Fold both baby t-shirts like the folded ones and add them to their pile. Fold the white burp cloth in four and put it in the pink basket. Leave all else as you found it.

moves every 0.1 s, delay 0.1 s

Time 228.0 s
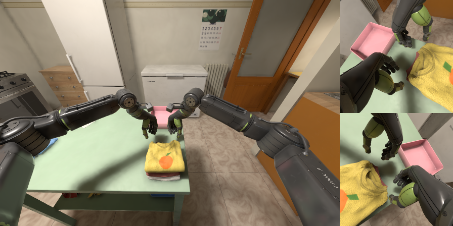C535 R506603354502595470443526578035t515522624i521572625m504572626r488572622l472574610e581565307 L474603353502595470447475419034t515478624i521429625m504429625r488428622l473426609e401557302

R508481500509501500500 L487482501508499501500
R508481500508501500500 L486481500507499501500e488489490
R508481500507501500500 L486481499507499501500
R508481499506500500500 L486481498507499501500
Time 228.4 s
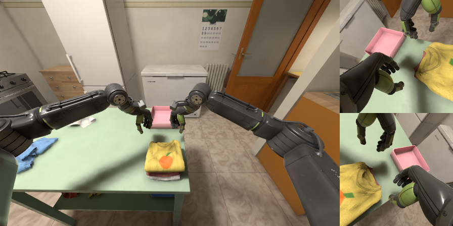C535 R509595354501598483444515582035t515522624i521572625m504572626r488572622l472574610e586562306 L468594355501598482449485415034t515478624i521429625m504429625r488428622l473426609e395552298

R508481499506500501500 L486481498506499500500
R506486498505501501500 L488485498504499500500
R505489499503501500500 L492490498503499500500
R503494499 L497495499
